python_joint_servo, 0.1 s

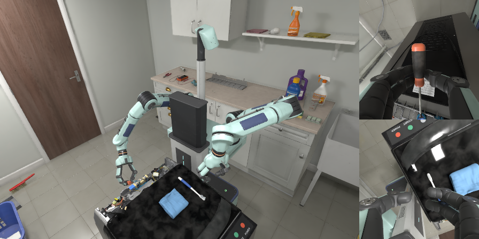R joints -69 -33 98 105 17 93 -23, -387 -348 1091, 0 16 -99, -87 49 8, 31, tips 0 -28 159, 15 26 160, -15 25 160. L joints 16 -65 -132 94 -112 69 55, -585 177 828, -35 -59 -73, 94 -21 -28, 20, tips 0 22 176, 15 -21 177, -15 -20 178. Torso joints 540. Camera -961 -733 1869, 59 60 -54, 69 -73 -6
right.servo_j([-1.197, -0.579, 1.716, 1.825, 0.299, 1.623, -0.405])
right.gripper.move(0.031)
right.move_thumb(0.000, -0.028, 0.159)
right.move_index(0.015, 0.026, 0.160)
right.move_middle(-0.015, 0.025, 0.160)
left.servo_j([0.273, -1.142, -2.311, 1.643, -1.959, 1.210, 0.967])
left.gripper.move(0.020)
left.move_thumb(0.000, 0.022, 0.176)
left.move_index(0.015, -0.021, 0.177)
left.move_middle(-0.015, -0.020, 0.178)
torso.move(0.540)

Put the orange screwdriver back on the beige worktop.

right.gripper.move(0.030)
right.move_thumb(0.000, -0.027, 0.159)
left.gripper.move(0.005)
left.move_thumb(0.000, 0.003, 0.168)
left.move_index(0.015, -0.004, 0.171)
left.move_middle(-0.015, -0.008, 0.174)
